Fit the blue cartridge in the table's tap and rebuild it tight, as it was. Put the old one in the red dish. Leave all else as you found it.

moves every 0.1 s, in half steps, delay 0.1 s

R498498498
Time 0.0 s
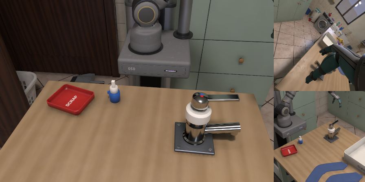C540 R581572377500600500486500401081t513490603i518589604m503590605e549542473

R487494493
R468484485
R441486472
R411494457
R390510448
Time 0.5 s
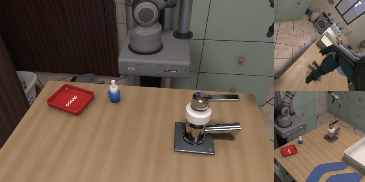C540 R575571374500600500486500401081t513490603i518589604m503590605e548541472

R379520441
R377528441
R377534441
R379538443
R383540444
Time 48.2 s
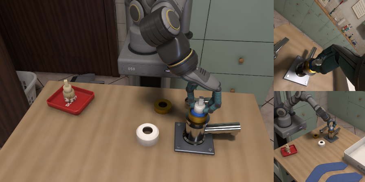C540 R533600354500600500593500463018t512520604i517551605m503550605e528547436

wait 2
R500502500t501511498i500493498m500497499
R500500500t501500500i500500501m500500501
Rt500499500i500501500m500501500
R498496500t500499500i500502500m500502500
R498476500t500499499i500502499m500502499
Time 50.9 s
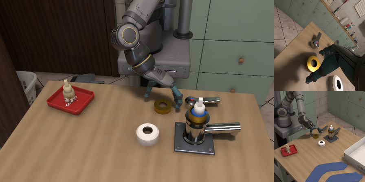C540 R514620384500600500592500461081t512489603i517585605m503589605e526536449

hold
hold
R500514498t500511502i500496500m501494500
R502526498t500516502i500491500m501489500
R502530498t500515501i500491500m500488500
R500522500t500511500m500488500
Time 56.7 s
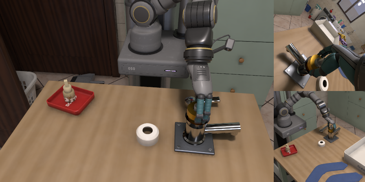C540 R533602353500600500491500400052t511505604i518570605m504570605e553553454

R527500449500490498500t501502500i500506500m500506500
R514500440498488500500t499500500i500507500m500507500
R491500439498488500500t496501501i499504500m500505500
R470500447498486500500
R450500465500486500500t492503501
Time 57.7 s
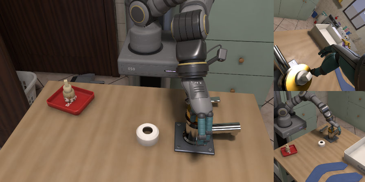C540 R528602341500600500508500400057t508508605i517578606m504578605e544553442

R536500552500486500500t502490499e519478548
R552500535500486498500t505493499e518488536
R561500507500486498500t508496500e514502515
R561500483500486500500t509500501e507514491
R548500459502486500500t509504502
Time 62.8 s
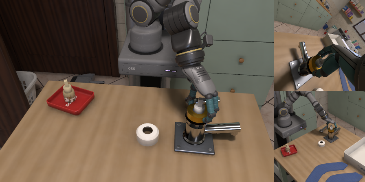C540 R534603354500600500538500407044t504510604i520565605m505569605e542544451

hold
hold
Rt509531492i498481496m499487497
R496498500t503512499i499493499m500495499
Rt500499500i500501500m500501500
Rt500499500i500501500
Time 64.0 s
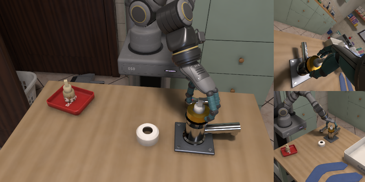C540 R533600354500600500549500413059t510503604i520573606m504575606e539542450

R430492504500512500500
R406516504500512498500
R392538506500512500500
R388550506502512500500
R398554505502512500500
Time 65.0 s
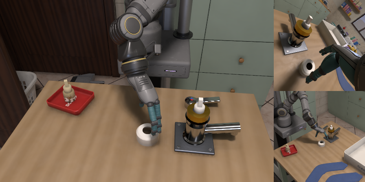C540 R502610356501600500534500406081t512490603i518588605m503589606e531542443

R498536500
R498518500500504502500
hold
hold
hold
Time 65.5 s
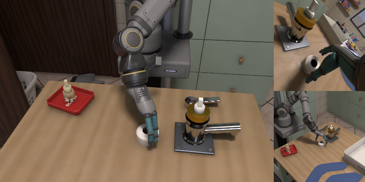C540 R501617356500600500528500404081t512490603i518588605m503589606e532544441

R500518500t500505501i500495501m500495500
R502534502t500510501i500489501m500489500
R502536502t500514501i500488501m500489500
R500526500t500512500i500489499m500489499
R498512500t500511500i500490500m500489500
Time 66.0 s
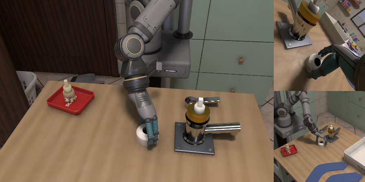C540 R502622356500600500528500404064t512501605i518577606m503579606e533546440

Rt500503500i500499500m500498500
Rt501509500i500496500m500499500
R500496500t501518499i500491500m500497499
R500474500500502498500t501520498i499487499m500494499
R500446498t501521497i499485499m500492499
R498410498500506500500i499484498
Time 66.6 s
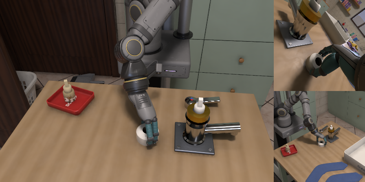C540 R502621356500600500528500404053t512508605i518573605m503573605e533545441

R498386500500506500500e508476533
R506372501500508500500i500485499
R520374500500508500500
R548386497500510500500
R578402494502510500500
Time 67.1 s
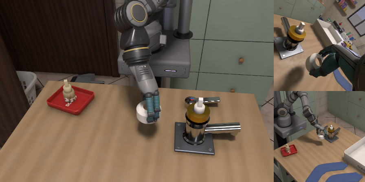C540 R503599356500600500523500403053t512507604i518573605m503572605e534541447

R604422493500510500500
R618442493500508500500
R612462494500508500500
R596482494500508498500
R562508495500510498500
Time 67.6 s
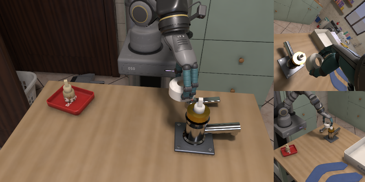C540 R524583355500600500517500401052t512507604i518573605m503572605e542542454

R532526497500510498500e526522503
R512526499
hold
hold
hold
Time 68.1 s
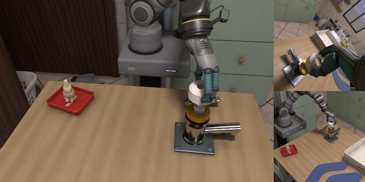C540 R532586354501600500511500401052t512507604i518573605m503572605e547546455

hold
R498516500t504535492i499476496m501488498
R498532500t506551480i499464491m501482496
R498546500t506553477i499462489m501481495
R498548500500500502500t507554475i498461487m500478494
R498542500
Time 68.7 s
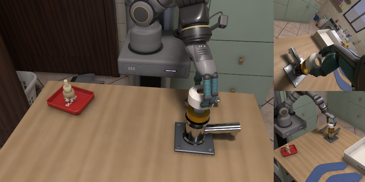C540 R532591354501600500511500401051t512508604i520572605m504572605e547546455

R498536500i492463488
R498530500t511553475m501477494
R496528500
R498530500t512553474
R496534498
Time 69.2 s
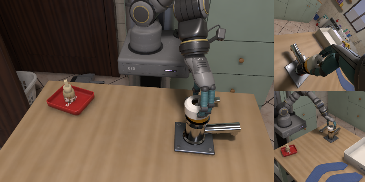C540 R533599354500600500511500401050t516509605i514571605m501571605e548547455

R496528500t502553475i503463489m503480495
R498534500
R498542500
R498548500
R498548500
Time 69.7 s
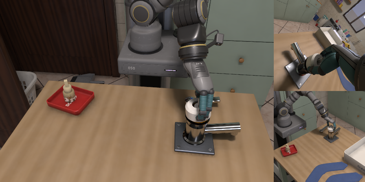C540 R532601354500600498511498401048t523509604i512571604m501570605e549548455

R492536501
R494534501
R494534501
hold
hold
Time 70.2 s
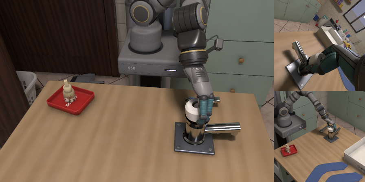C540 R533604354500600498511498401046t527511604i511570604m501570605e549548454

hold
R494518503t495541485i505471494m502485497
R494506503t497515498i502490499m501495499
R494502501t500499500i499500500m500501500
R494502501504500500500t499498500i498501500
R494498501501500494500t499498500i499501500m500501500
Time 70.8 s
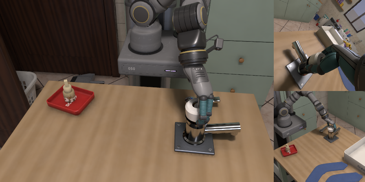C540 R533604354500600499511499401050t528509603i512573604m501572604e549548454

R492490503499500488500t499498500i499501500m500502500
R492484503496500484500t496495500i500504500m500505500
R492482503494500485500t490488500i503511500m501510500
R492482501494500485500t489486501i503514500m501514501
R492482501496500484500t491491501i505509500m502509501
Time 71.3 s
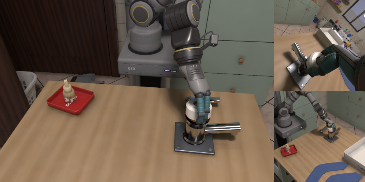C540 R532602354508600497511496401067t522500604i513581605m501580605e546545455

R494486501497500488500t494497500i504502500m502503500
Rt496501500i503497501m501498500
Ri501496501m501498500
hold
Rt499500500
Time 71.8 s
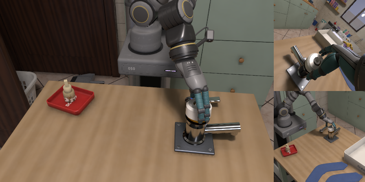C540 R532599354515599495511494401077t514495604i517584605m503584605e543542455

hold
R500500502493502507500e515508512
R502500504486502516500
R505500506482504522500
R505500506482502520500
R502502504487502513500
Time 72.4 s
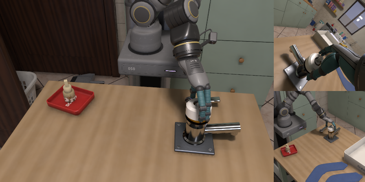C540 R532600355506599488511487401076t513495604i517584605m504584606e547544459

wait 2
R498500498
hold
Rt500503500i500498500m500498500
R498498500t500509500i500492500m500492500
R498496500500500502500t500512500i500489500m500489500
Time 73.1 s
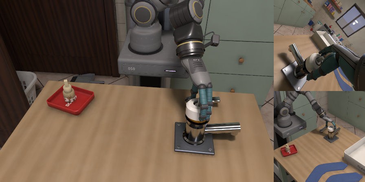C540 R532600355502599484511484402075t513495604i517583606m504584606e549544461

R498498498t500512500i501490500m500489500
R498500498t500502500i501500500m500499500
Rt500506500i500497500m500500499
R498500500502500500500t500515499i499492500m500498499
R500496496510500499500t501520498i499488499m500495499
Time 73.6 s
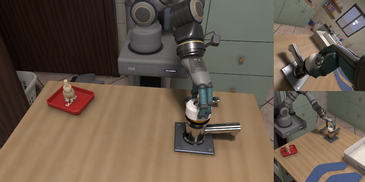C540 R532600355501599484511484402057t513505605i518575606m504575605e549544461

R499494492518500500500i499488500m500495500
R499492490524500501500t501521497i500484498m500491499
R497494492525500503500i500485499
R497496494518500502500
Ri499486499
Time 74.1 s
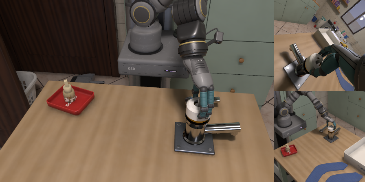C540 R532599354500600496511496401053t513507604i518573605m503573605e549547456

hold
hold
R500498500
hold
R500502502
R500506500
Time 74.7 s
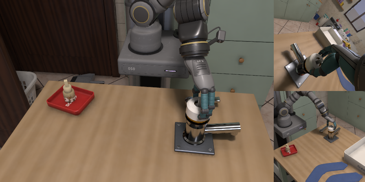C540 R532599354499600500511500401053t513507604i518573605m503573605e548548455

R498508500
R498508500
R498508500
R498508500
hold
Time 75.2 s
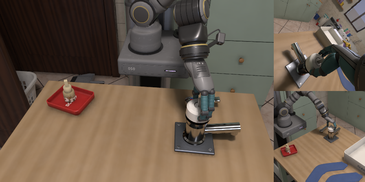C540 R533600354499600500511500401053t513507604i518573605m503573605e549548455

hold
Rt502522497
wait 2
R498500500t504536491i499476496m501488498
R498502500t506552478i499464490m501481496
Rt506554475i499461488m501479495
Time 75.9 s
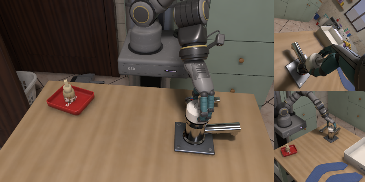C540 R533601354499600500511500401052t513508604i518572605m503572605e549548455

R500504500t506555473i498459487m501477494
R500504498
R500506498
R498510498t509555472
R498516500
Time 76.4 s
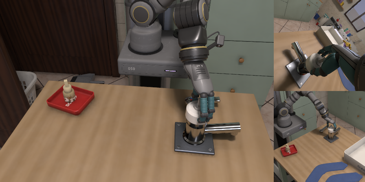C540 R533602354499600500511500401050t511509604i522571605m504572605e549548455

R498522500
R500528500
R500532498t508555473i495461487
R500534498
R498536498
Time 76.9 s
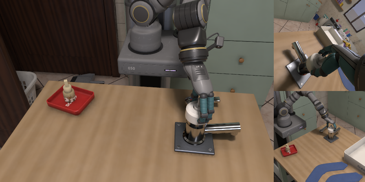C540 R533603354500600499511499401051t509509604i518571605m503572605e549548455

R494538499
hold
hold
hold
hold
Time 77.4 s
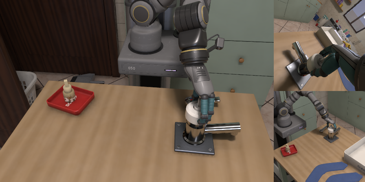C540 R533603354500600498511498401051t509507604i516571605m502571604e549548454

Re486486498
Re464466498
R494534501e447452498
Re441452496
Re439456497
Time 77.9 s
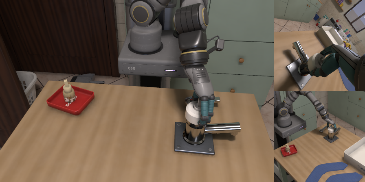C540 R533604354500600498511498401051t510507604i515570605m503571604e542541455

Re441464494
R492522501t505542488i502474495m501486498e449472495
R492508501t501510500i501494500m500496500e466482500
R494496501t499499500i499501500m500501500e482488502
R494494501t499499500i499501500m500501500
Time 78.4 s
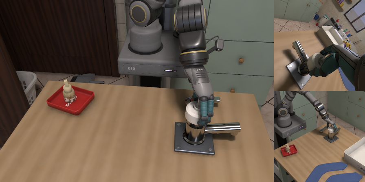C540 R533604354500600499511499401053t511506604i516572605m503572604e533536455

Rt499499499i499501500m500501500
Rt499498499i499501500m500502500
R496492500t500494499i499505500m500506500
R498470500t501490500i501512500m500512501
R500444500t502489500i502515499m500514501
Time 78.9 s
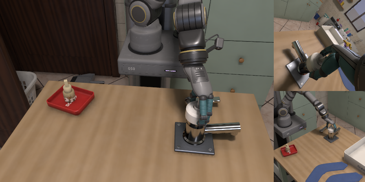C540 R532603354499600500511500401064t510501604i515577605m503577604e532535455

R500418500500502500500t502489499i503510499
R499410506500506500500t501494499
R500422520500508500500t501498500i501500500
R505444544500508500500
R508474576500506500500i500499500
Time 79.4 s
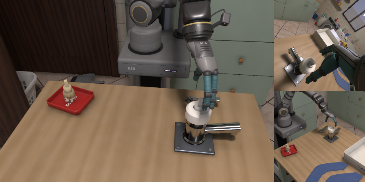C540 R533587356499600500508500400081t512489603i517589604m503589605e531533459

R513502601500506500500
R515528615502506500500
R514542613502508500500
R511546599502508500500
R509548580502508500500
